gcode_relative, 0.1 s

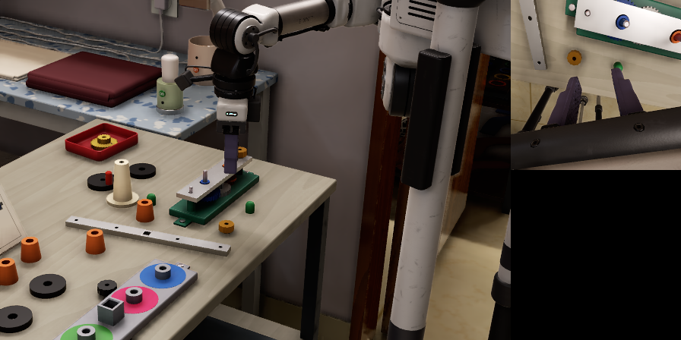R 530 95 117, 1 0 -100, 68 -73 1, 38. Base. Camera -397 1015 716, 62 -66 -43, -71 -70 4

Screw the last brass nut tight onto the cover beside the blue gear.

G91 G1 X-5.9 Y7.6 Z-14.4 A0.2 B-0.1 C2.6 S38.2
